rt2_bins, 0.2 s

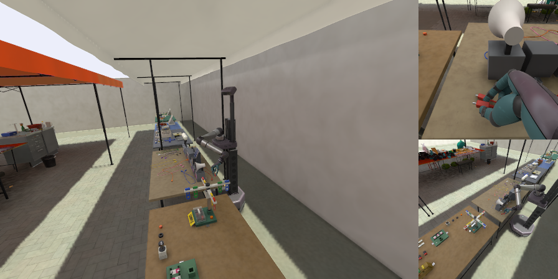R 308 531 54, 18 53 -83, 95 -32 0, 0, tips 16 35 124, 16 57 126, 7 44 65, -10 41 58, -21 41 53. Base. Camera 787 2082 882, -26 -93 -27, -96 29 -5

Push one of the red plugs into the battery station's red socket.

0 132 118 160 133 126 149 255 128 128 128 128 128 128 128 129 127 127 129 127 128 129 127 128 128 128
